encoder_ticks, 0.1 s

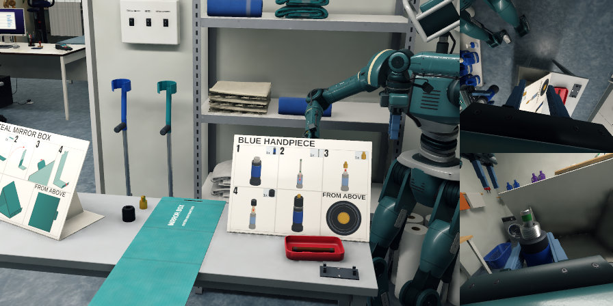R joints 33 58 -68 110 14 21 -143, 432 -82 148, 43 90 0, 90 -43 0, 42. L joints 123 44 -106 112 -65 89 25, 397 171 311, 0 0 -100, 63 77 0, 42. Torso joints 468. Base. Camera 1540 1234 745, -46 -83 -32, -87 49 1
2418,2707,1271,3294,2211,2291,416,42,3448,2554,843,3321,1304,3061,2327,42,468,0,0,2048

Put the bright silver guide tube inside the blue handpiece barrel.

2418,2708,1272,3297,2211,2289,416,32,3448,2555,843,3323,1304,3061,2327,42,468,9,-30,2089
